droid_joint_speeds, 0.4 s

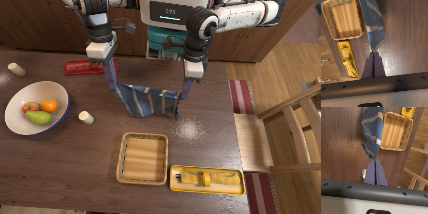R joints 116 24 -87 69 96 -97 -51, 586 -138 294, 31 5 -95, 94 13 31, 2. L joints 123 22 -102 74 108 -93 -32, 552 126 259, 21 2 -98, -97 -13 -21, 3. Torso joints 232. Base. Camera 854 82 754, -42 -7 -90, -19 98 2

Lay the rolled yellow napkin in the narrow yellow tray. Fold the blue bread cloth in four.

[-0.01, 0.00, 0.00, 0.00, 0.01, -0.01, 0.00, 1.00, -0.01, 0.00, 0.00, 0.01, 0.01, 0.00, 0.01, 0.95, 0.000, 0.000, 0.000, 0.000]
